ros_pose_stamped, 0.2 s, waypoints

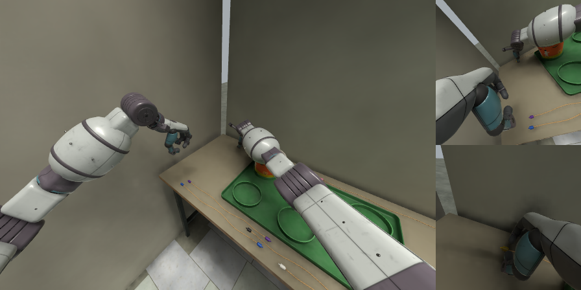R 1075 -173 808, 16 19 -97, 72 -70 -3, 10, tips 24 37 133, 26 80 135, 9 54 93. L 740 166 1024, 0 1 -100, -87 50 0, 10, tips 24 -37 133, 26 -80 135, 9 -55 93. Base. Head 0 35. Camera 223 0 1412, 82 0 -57, 0 -100 0
right_pose: {position: {x: 1.0748, y: -0.1732, z: 0.8079}, orientation: {x: -0.915, y: -0.384, z: -0.110, w: 0.060}}
right_gripper: {position: 0.0099}
right_thumb: {thumb_x: 0.0243, thumb_y: 0.0367, thumb_z: 0.1332}
right_index: {index_x: 0.0263, index_y: 0.0797, index_z: 0.1354}
right_middle: {middle_x: 0.0089, middle_y: 0.0542, middle_z: 0.0929}
left_pose: {position: {x: 0.7403, y: 0.1660, z: 1.0238}, orientation: {x: -0.501, y: 0.866, z: 0.003, w: 0.001}}
left_gripper: {position: 0.0099}
left_thumb: {thumb_x: 0.0243, thumb_y: -0.0368, thumb_z: 0.1330}
left_index: {index_x: 0.0263, index_y: -0.0797, index_z: 0.1353}
left_middle: {middle_x: 0.0086, middle_y: -0.0545, middle_z: 0.0930}
base: {forward: 0.0000, left: 0.0000, turn_left: 0.000}
head: {pan: 0.002, tilt: 0.610}

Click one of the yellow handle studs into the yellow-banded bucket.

right_pose: {position: {x: 1.0764, y: -0.1717, z: 0.8031}, orientation: {x: -0.914, y: -0.384, z: -0.111, w: 0.060}}
right_thumb: {thumb_x: 0.0242, thumb_y: 0.0360, thumb_z: 0.1336}
right_index: {index_x: 0.0261, index_y: 0.0792, index_z: 0.1348}
right_middle: {middle_x: 0.0089, middle_y: 0.0542, middle_z: 0.0928}
left_pose: {position: {x: 0.7404, y: 0.1661, z: 1.0238}, orientation: {x: -0.501, y: 0.866, z: 0.003, w: 0.000}}
left_thumb: {thumb_x: 0.0243, thumb_y: -0.0367, thumb_z: 0.1330}
left_index: {index_x: 0.0262, index_y: -0.0798, index_z: 0.1347}
left_middle: {middle_x: 0.0086, middle_y: -0.0546, middle_z: 0.0931}
